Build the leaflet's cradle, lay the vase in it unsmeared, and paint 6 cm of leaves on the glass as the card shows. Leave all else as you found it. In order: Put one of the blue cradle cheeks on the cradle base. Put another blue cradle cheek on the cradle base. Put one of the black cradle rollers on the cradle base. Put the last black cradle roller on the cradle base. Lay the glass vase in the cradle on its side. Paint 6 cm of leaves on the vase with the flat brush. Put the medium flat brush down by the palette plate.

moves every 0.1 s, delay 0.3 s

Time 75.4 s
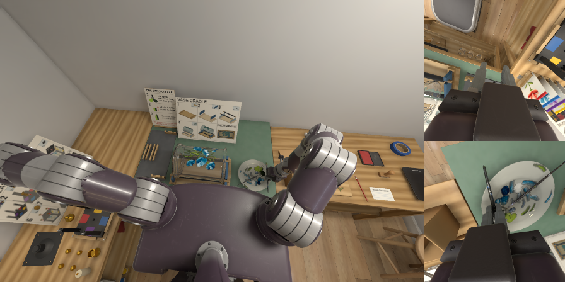C560 R585738322480598503404480517009e594613317 L401713281500600501400500492036e386588284 E506560

R481494501496510513500
R481495501495510512500
R482497501493510511500
R482497500492510511500
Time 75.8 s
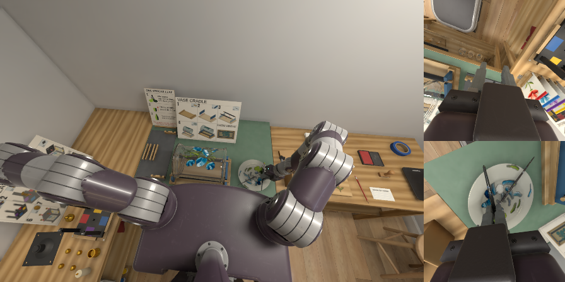C560 R577736322462592504413463532009e597613318 L401713281500600501400500492036e386588283 E506560

R482498500491510510500
R482499500490509509500
R483500500490508507500
R485501500491507506500
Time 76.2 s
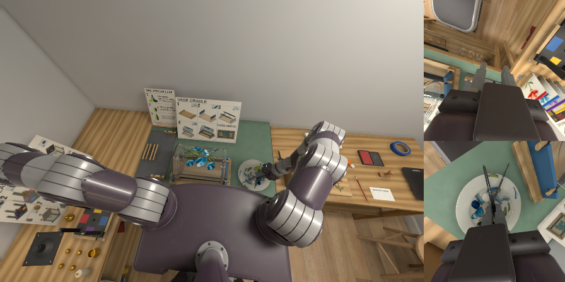C560 R569734323449586501424455547009e597616320 L401713281500600501400500492036e386588283 E506560

R490501500494505504500
R495500500496503502500
hold
hold
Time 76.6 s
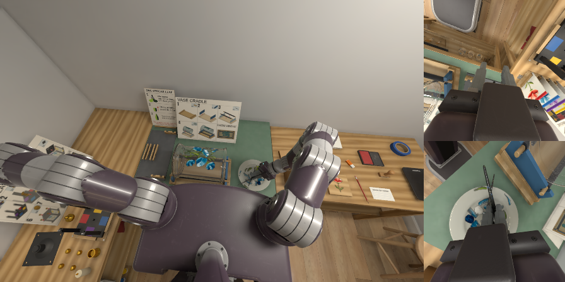C560 R561735323439579495437456563009e594620322 L401713281500600501400500492036e386588283 E506560

hold
R500502499
R499504499
R499505500499500499500
